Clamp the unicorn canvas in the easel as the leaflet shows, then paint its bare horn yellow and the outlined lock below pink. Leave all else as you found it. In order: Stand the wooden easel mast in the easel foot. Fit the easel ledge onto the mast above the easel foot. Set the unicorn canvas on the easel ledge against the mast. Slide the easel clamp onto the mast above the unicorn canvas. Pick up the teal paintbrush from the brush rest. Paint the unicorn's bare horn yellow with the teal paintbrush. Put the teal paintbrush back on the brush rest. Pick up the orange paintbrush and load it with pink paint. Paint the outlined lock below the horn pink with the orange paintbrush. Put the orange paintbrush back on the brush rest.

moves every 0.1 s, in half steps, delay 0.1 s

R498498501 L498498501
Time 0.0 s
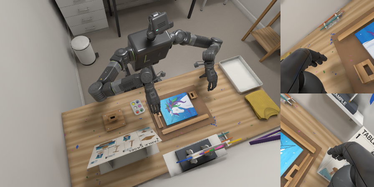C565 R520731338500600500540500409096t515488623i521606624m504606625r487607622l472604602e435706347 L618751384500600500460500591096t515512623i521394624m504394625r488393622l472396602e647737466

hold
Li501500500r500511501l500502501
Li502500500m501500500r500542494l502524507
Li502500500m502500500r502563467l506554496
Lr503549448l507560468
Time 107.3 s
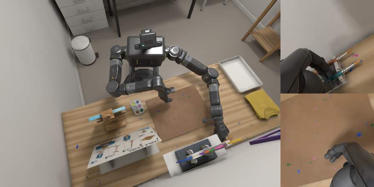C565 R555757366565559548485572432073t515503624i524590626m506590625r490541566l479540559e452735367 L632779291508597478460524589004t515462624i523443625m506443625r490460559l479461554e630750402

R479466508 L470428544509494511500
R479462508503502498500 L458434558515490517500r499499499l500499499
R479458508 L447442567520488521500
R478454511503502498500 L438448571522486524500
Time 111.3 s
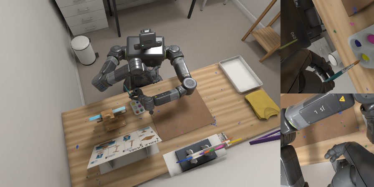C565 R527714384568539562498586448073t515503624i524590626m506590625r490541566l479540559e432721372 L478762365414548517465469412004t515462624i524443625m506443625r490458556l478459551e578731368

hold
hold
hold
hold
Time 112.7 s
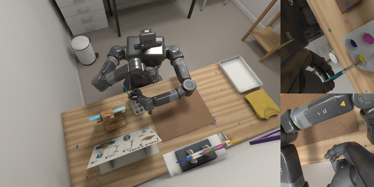C565 R527714384568539562498586448073t515503624i524590626m506590625r490541566l479540559e432721372 L478767366413545517465467412004t515463624i524444625m506443625r490457556l478458551e579735368

R499498503 L497512507
L497506507
hold
hold
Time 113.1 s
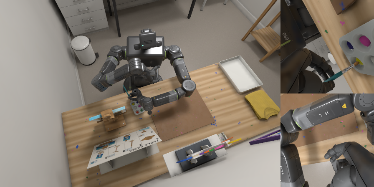C565 R527714384568539562498586448073t515503624i524590626m506590625r490541566l479540559e432721372 L477769367413546517465466413004t515463624i524444625m506443625r490457556l478458551e579736368

hold
R498494501501502502500 L504480500
R497490499 L507460496499498503500
R496486500501502502500 L513448490497492507500
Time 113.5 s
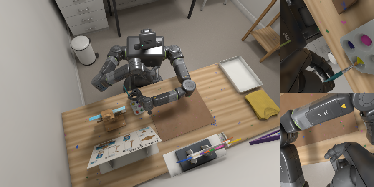C565 R526714384568539561497586449073t515503624i524590626m506590625r490541566l479540559e432720372 L477767367413546517465466413004t515463624i524444625m506443625r490457556l478458551e579736368

R497486502503502501500 L518452484495486510500
R497486502504504502500 L523458477492480514500
R497486499502504503500 L526460470492476517500
R496486500502504503500 L527464467491472520500
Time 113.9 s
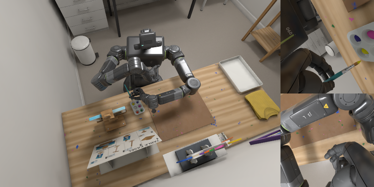C565 R525711384569539561495587450073t515503624i524590626m506590625r490541566l479540559e432719372 L481758362408539505478460411004t515463624i524444625m506443625r490457556l478458551e586732370

R496484500502504503500 L525466468490470522500
R496482500502504503500 L523468472490468522500
R494482501502504503500 L521470473492468521500
R494482501504506502500 L517470474492468521500
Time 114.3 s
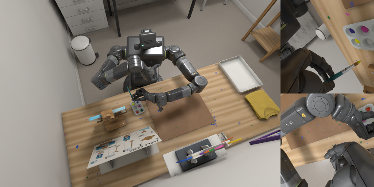C565 R525709383570540559491587452073t515503624i524590626m506590625r490541566l479540559e432716373 L486751355405525483504452412004t515463624i524444625m506443625r490457556l478458551e598733374

R493482500504506502500 L513470476493468523500
R493484500504506502500 L513472478493470523500
R494486501502504503500 L512474481493470523500
R497486502502504503500 L509474480494470525500
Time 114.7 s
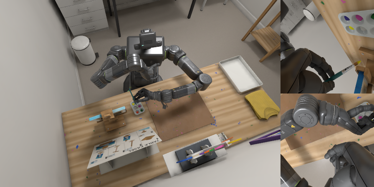C565 R523706383572540557487588455073t515503624i524590626m506590625r490541566l479540559e432714374 L489745348408509461530451418004t515463624i524444625m506443625r490457556l478458551e607735379

R497486502504506502500 L507474484494470525500
R497486502504506502500 L507474484496470524500
R494488501504506502500 L506476487496472524500
R495488503504504502500 L506476487495472526500
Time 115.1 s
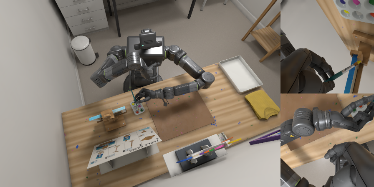C565 R523703382573540556484589457073t515503624i524590626m506590625r490541566l479540559e432711375 L491739344419492442555455429004t515463624i524444625m506443625r490457556l478458551e613737383

R495490503504504502500 L505478490495472526500
R498490504504504502500 L505476490495472526500
R498490504504504502500 L505476492493472527500
R497490502503504501500 L505476492494472529500
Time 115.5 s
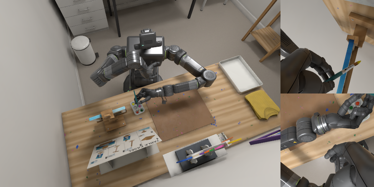C565 R522701383574540555481590460073t515503624i524590626m506590625r490541566l479540559e433710375 L493734341434476429574465443004t515463624i524444625m506443625r490457556l478458551e616734386

R497490502503506501500 L506478494494474529500
R498492504503506501500 L508480493494474529500t501490497i499504499m500505497
R499492503503504501500 L510480494493474527500
R499494503503504501500 L510480494493474527500
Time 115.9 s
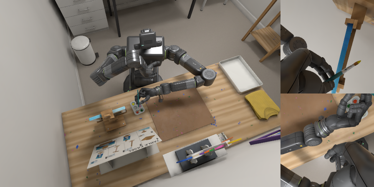C565 R522700383575539553479590463073t515503624i524590626m506590625r490541566l479540559e433708376 L495730339455462419589480460004t515463624i524443625m506444625r490457556l478458551e614729385

R500494504504504500500 L511478495493474527500
R500494504504504500500 L512478497493474530500
R500494504504504500500 L513478499492474529500
R502494503503504501500 L515480498492474529500
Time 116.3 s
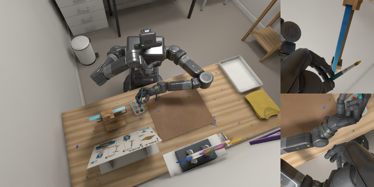C565 R522699383577538552478591466073t515503624i524590626m506590625r490541566l479540559e433708376 L499725337479451415597497477004t515463624i524443625m506444625r490457556l478458551e610733381

R502496503503504501500 L517478497490474530500
R502496503503504498500 L520480497490474530500
R502496503503504498500 L522480498489474528500e465532481
R502494503503504498500 L523478500489474528500e464528482
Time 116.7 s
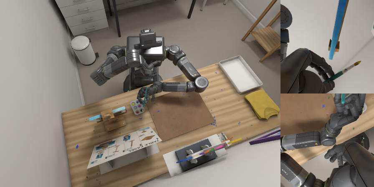C565 R523698383579536550477592469073t515503624i524590626m506590625r490541566l479540559e433708376 L504721336505444417598516494004t515463624i524443625m506444625r490457556l478458551e604741377

R505494504503504498500 L525478499489476528500e465528484
R505496504503504498500 L528480500489474528500e466530486
R504496502 L529478498489474528500e467526487
R504496502502504499500 L532478499489474528500e466522490
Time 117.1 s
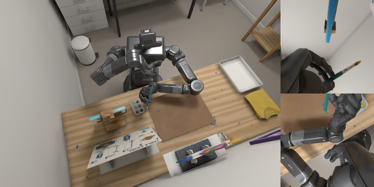C565 R524698383580534549477593472073t515503624i524590626m506590625r490541566l479540559e433708376 L510717336530441425593535510004t515463624i524443625m506444625r490457556l478458551e597746374

R507496503503504498500 L533480501489476525500e471520492
L523486503493484516500
hold
L501496502498498501500
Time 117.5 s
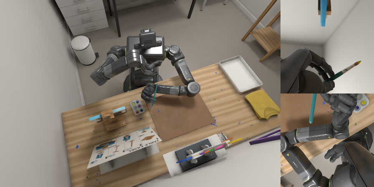C565 R525697383581533548478594474073t515503624i524590626m506590625r490541566l479540559e433708376 L516714336548443433585549519004t515463624i524443625m506444625r490457556l478458551e592750372

Lt502490497m500504499
hold
B499497500
B494490500
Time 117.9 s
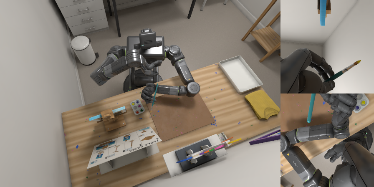C565 R525697383581533548478594474073t515503624i524590626m506590625r490541566l479540559e433707376 L516714336548443434585549520004t515463625i524443625m506443625r490457556l478458551e591750372

B487479499
B480468499
B475459498
B471451498
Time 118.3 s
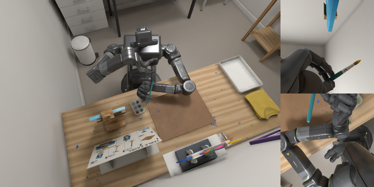C565 R516697389581533548478594474073t515503624i524590626m506590625r490541566l479540559e425707381 L507714342548443434585549519004t515463625i524443625m506444625r490457556l478458551e584750376

B467446497
B465443498
B465442498
B467444498
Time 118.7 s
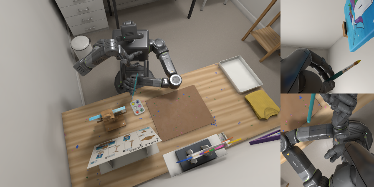C565 R492697403582533547478594474073t515503624i524590626m506590625r490541566l479540559e403708395 L483714356548443433585549519004t515463625i524443625m506444625r490457556l478458551e562750389

B469449497
B473456498
B477463498
B483472499
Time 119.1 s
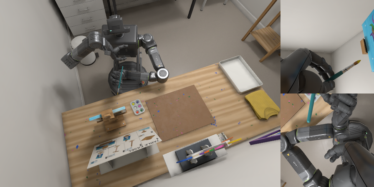C565 R471697415582532547478594474073t515503624i524590626m506590625r490541566l479540559e382708408 L462714368547443433585549518004t515463625i524443625m506444625r490457556l478458551e540750402

B490484499
hold
hold
Lt500490496
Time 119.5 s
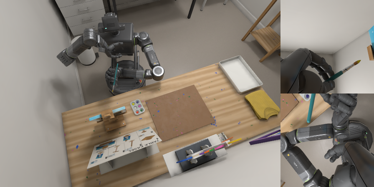C565 R465697419582532547477594474073t515503624i524590626m506590625r490541566l479540559e374708413 L456714372547443433585549518004t515463625i524443625m506444625r490457556l478458551e532750407

hold
hold
hold
hold
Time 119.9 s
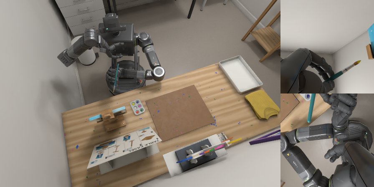C565 R466697419582533547477594474073t515503624i524590626m506590625r490541566l479540559e374707413 L457714372547443433585549518004t515462624i524443625m507443625r490457556l478458551e532750406

hold
L503486463497490511500
L505472427495478522500
L506468405493472527500e436498483
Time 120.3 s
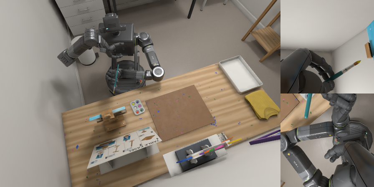C565 R466697419582533547477594474073t515503624i524590626m506590625r490541566l479540559e374708413 L457713367553444436582553521004t515462624i524443625m507443625r490457556l478458551e531750406

L507474404493474527500e434494484
L514480403493478523500e442496489
L518490410495482519500e449500493
L514496442
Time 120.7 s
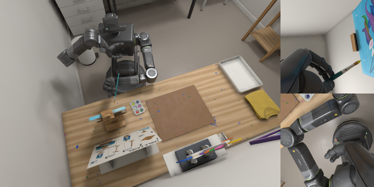C565 R466697419582533547477594474073t515503624i524590626m506590625r490541566l479540559e374708413 L460709348572452449567567531004t515462624i524443625m507443625r490457556l478458551e518750403

L505498478
L502498499
hold
hold
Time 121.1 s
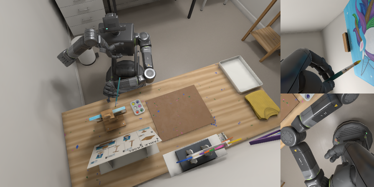C565 R466697419582533547477594474073t515503624i524590626m506590625r490541566l479540559e374707413 L461709343575454451564570533004t515462624i524443625m507443625r490457556l478458551e514750403

L505498492499500503500
L507498484499502503500
L507498484499502503500
L506496491
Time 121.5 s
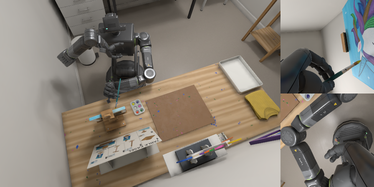C565 R466697419582533547477594474073t515503624i524590626m506590625r490541566l479540559e374707413 L462709340575455451563570532004t515462624i524443625m507443625r490457556l478458551e514750403

L508494498
L510492501
L514490501
L515488502t501491498m499505498
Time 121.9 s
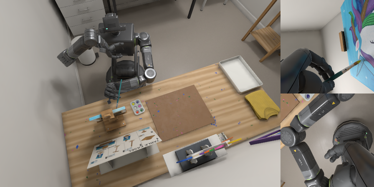C565 R466697419582533547477594474073t515503624i524590626m506590625r490541566l479540559e374707413 L464708339575455451563571532004t515462624i524443625m507443625r490457556l478458551e515750403

L515488502
L514488503
L512490504
L510490505
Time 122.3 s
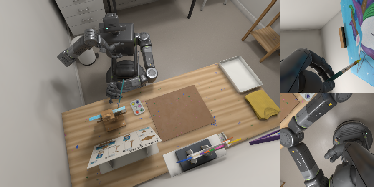C565 R466697419582533547477594474073t515503624i524590626m506590625r490541566l479540559e374707413 L467706339575456451563571532004t515463625i524443625m506444625r490457556l478458551e518749403

L504492507
L499494510
L497494514
L498494513
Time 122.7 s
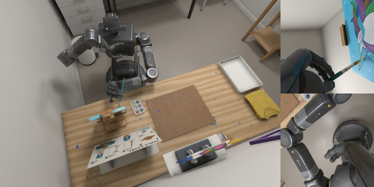C565 R466697419582533547477594474073t515503624i524590626m506590625r490541566l479540559e374707413 L467705341575456451563571532004t515463625i524443625m506444625r490457556l478458551e519749403

L501494509
hold
hold
L499498503
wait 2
L491508501
